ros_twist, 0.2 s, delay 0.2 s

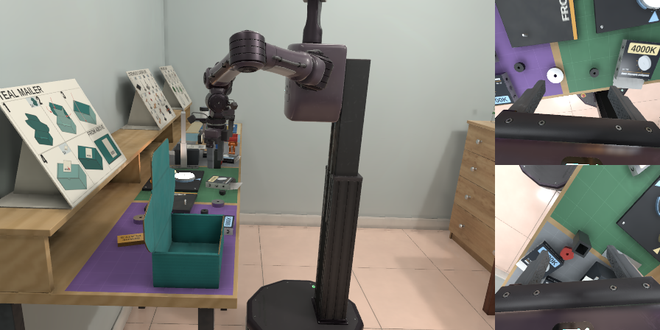R 394 -213 154, 0 1 -100, 72 69 0, 89. L 390 174 143, 0 0 -100, -24 -97 0, 98. Base. Camera 286 1474 504, -1 -96 -28, -100 0 3

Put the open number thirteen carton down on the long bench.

right_twist: {linear: {x: 0.000, y: 0.002, z: 0.001}, angular: {x: 0.00, y: 0.00, z: 0.00}}
right_gripper: {position: 0.089}
left_twist: {linear: {x: 0.002, y: 0.065, z: 0.010}, angular: {x: 0.00, y: 0.00, z: 0.00}}
left_gripper: {position: 0.098}
cmd_vel: {linear: {x: 0.000, y: 0.000}, angular: {z: 0.00}}
